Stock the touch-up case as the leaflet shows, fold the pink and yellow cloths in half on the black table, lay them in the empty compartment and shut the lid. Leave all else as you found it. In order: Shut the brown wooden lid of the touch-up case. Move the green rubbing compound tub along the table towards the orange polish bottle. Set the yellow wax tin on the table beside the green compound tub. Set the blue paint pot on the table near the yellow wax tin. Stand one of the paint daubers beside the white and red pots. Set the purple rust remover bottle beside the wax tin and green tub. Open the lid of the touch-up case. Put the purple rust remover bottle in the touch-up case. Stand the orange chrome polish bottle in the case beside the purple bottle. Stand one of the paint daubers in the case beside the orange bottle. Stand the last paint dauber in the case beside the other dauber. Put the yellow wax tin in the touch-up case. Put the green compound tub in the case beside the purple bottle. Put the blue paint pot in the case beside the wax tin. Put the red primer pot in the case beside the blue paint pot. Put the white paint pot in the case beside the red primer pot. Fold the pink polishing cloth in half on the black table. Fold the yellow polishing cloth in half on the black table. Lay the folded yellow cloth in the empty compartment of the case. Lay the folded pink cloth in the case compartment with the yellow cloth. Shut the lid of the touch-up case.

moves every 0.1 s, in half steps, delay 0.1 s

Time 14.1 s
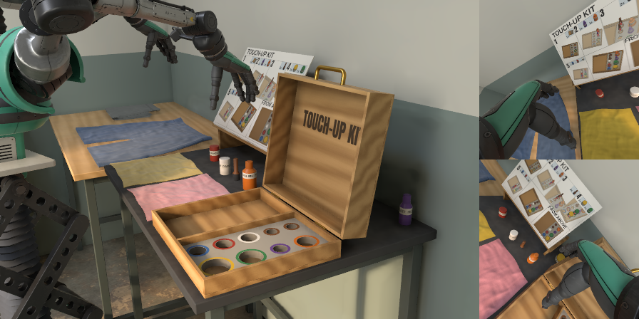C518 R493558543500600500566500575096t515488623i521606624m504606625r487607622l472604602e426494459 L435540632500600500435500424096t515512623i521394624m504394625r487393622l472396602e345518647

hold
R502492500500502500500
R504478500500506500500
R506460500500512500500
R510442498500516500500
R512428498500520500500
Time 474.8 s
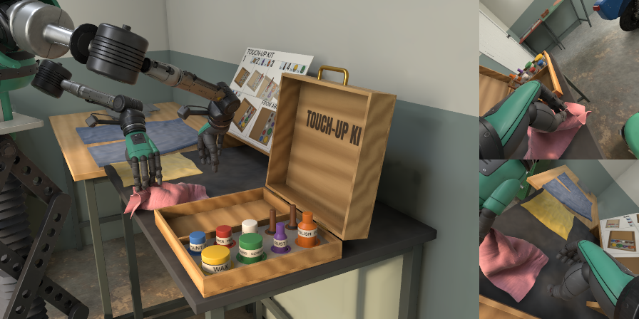C518 R477602551501600500460501592056t515511624i522583626m504583626r488583622l473585609e444519470 L432609534502600495457506590000t516462623i522448626m505450625r488453622l472412610e356548607

hold
R500500500
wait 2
R498502498t500502500i499498500m500497500r500498500l500497500
R494508498t500505500i499495500m500494500r500495500l500494500
R490514494502500502500
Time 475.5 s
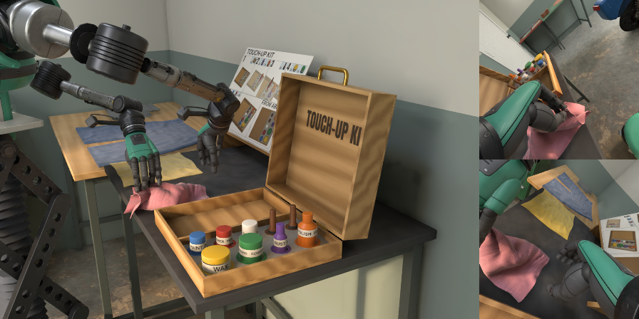C518 R476603551501600500460501592054t515512624i521582626m504581626r488582622l473583609e444519470 L432609534502600495457506590000t516462623i522448626m505450625r488453622l472412610e356549606

R486518492t500505500i500495500m500495500r500495500l500495500
R484522490t500504500i500496500
R482524491t500502500
R482526491t501510499i500493499m500496499
R482524489t500502500i500498500m500499500
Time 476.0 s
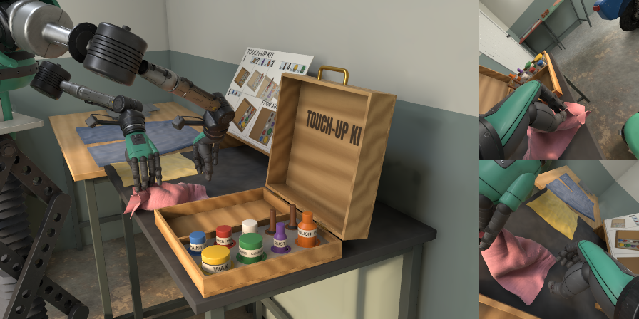C518 R473608549500600500460500592041t515518624i521575626m504575626r488576622l473577609e444519469 L432609534502600495457506590000t516462623i522448626m505450625r488453622l472412610e356549606

R482526489t500499500i500501500
R484526492
R488528494m500501500
R490528494
R492530496
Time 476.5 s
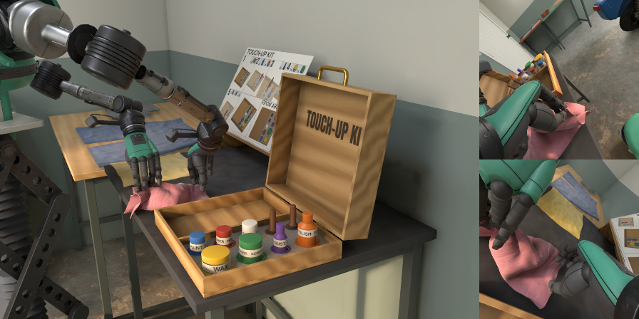C518 R469615547500600500460499592040t515519624i521574626m504574626r488576622l473577609e443520468 L432609534503600495457506590000t516462623i522448626m505450625r488453622l472412610e356549606

R496530496
R496528498
R496522498
R498516498
R498510498
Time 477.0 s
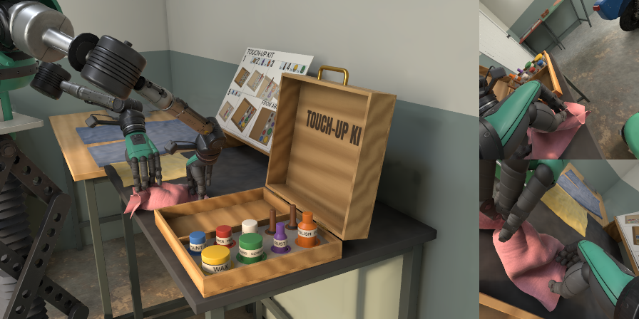C518 R468622546500600500460499592040t515519624i521574626m504574626r488576622l473577609e442525469 L432609534502600495457506590000t516462623i522448626m505450625r488453622l472412610e356549606

R498506500
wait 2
R500498500
hold
R500500500
R500504500
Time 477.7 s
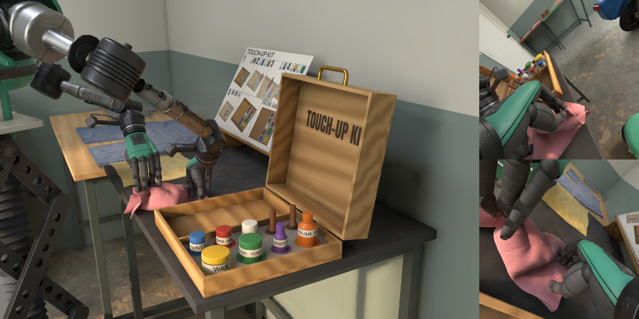C518 R467623546500600500460500592040t515519624i521574626m504574626r488576622l473577609e442526469 L432609534502600495457506590000t516462623i522448626m505450625r488453622l472412610e356549606

R500506500
R500506500
hold
R500506500
hold
hold
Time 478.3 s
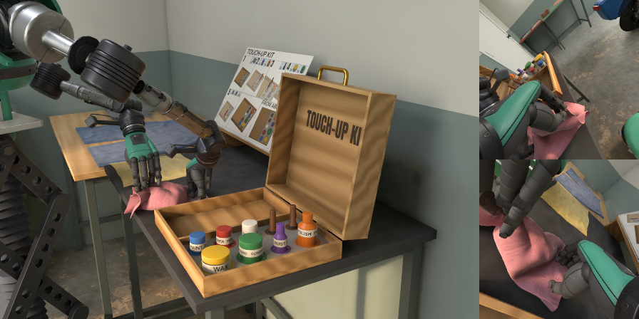C518 R468624546500600500460500592040t515519624i521574626m504574626r488576622l473577609e442527470 L432609534503600495457506590000t516462623i522448626m505450625r488453622l472412610e356549606

hold
R500504500t500505500i500494500m500494500r500494500l500494500 L502500500
Rt500511500i500488500m500488500r500489500l500489500
Rt500512500i500488500m500488500r500488500l500489500
Rt500499500i500494500m500494500r500494500l500495500
Rt500508498i500495499m500497499r500493500l500494500
Rt502523493i500488496m500494497r500493500l500493500
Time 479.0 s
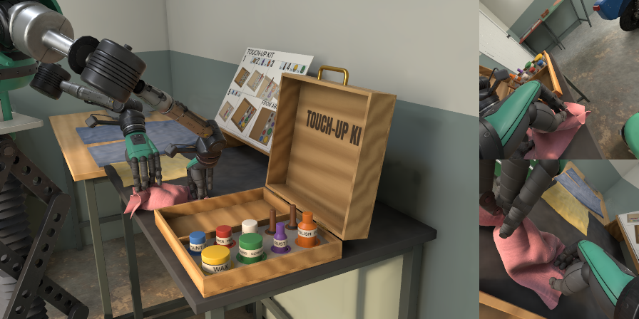C518 R468624546500600500460500592023t515524625i521562626m504563626r488564622l472565609e442527470 L432609534503600495457506590000t516462623i522448626m505450625r488453622l472412610e356549606

R498504500t503536487i499482493m500491496
Rt503531486i499484493m500491496
Rt502519492i500489496m500495499r500497500l500497500
R500504498t502512495i500490497m500498500r500497500l500497500
Rt501507498i500492498m500499501r500497500l500497500
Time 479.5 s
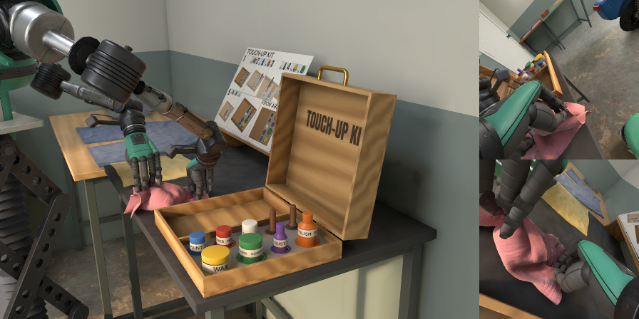C518 R468624546500600500460500592000t515543620i520555623m504554622r488556622l472558609e442527470 L432609534503600495457506590000t516462623i522448626m505450625r488453622l472412610e356549606

Rt501503500i499493499m500499501r500496500l500497500
Rt500500501i500495499m500500501l500497500
Rt500499501i500496499r500497500l501497500
Rt500498501i500497500m500500501
Rt500497501i500498500
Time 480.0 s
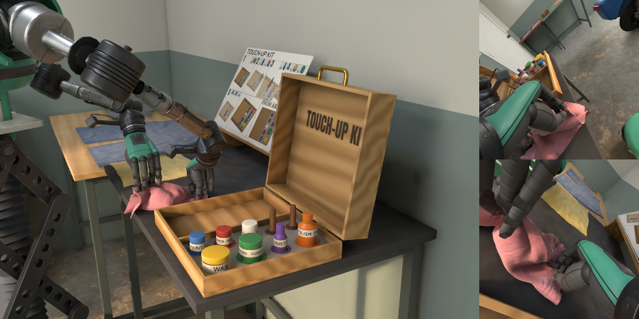C518 R468624546500600501460499592000t515540622i521554625m504554624r488551622l472553609e442527470 L432609534503600495457506590000t516462623i522448626m505450625r488453622l472412610e356548606

Rt500497501i500499500l500499500
Rr500499500
Rt500497501l500499500
R500504496
hold
Rt500497501
hold
Rt500496501
hold
Rt501505499i500496499m500498500
Rt502518494i499489496m500495498
R500506498t504530486i499482492m500491496
Rt504532483i498479490m501490495r500498500l500499500
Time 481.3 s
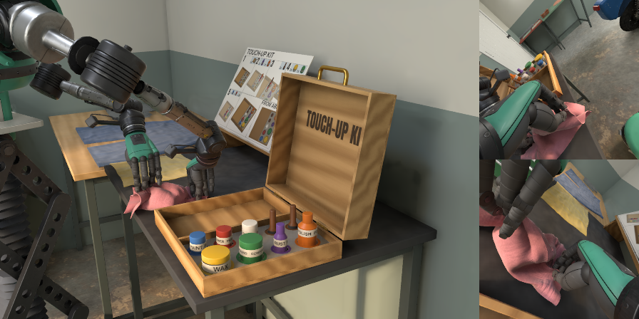C518 R468624546500600501460499592000t515540623i521553625m504552624r488549622l473551609e442527470 L432609534503600495457506590000t516462623i522448626m505450625r488453622l472412610e356548606

Rl500498500
R502504498t506532482i501478490
Rm500490495
hold
Rt505532482i498477489m500489495
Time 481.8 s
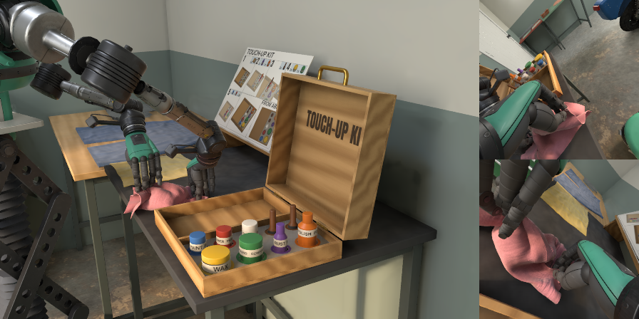C518 R468624546500600501460499592000t515541623i521553625m505551625r488547622l473549609e442527470 L432609534502600494457506590000t516462623i522448626m505450625r488453622l472412610e356549606

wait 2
Rt505533482
hold
R498504496i497477489
R498500498m500489494 L500496500
R500494498 L502494500502500500500
R504484500t505533482i497476489 L504492500
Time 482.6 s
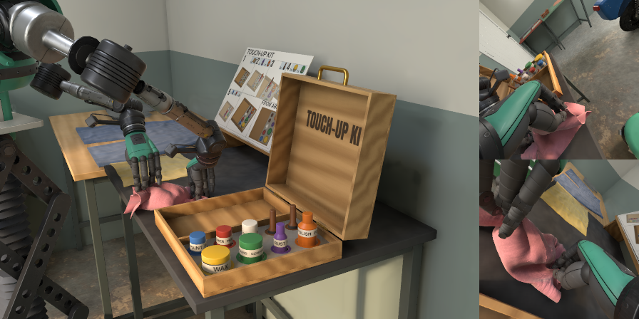C518 R468624546500600501460499592000t515542623i522552626m502549624r488547622l473549609e442527470 L432609534503600495457506590000t516462623i522448626m505450625r488453622l472412610e356548606

R506476502 L502490500
R506472504498500500500t505534481i497475488 L502490500500500502500
R506472504i497475488m503491496 L502488502
R508472506 L504486502
R510472508m502490495 L504484502
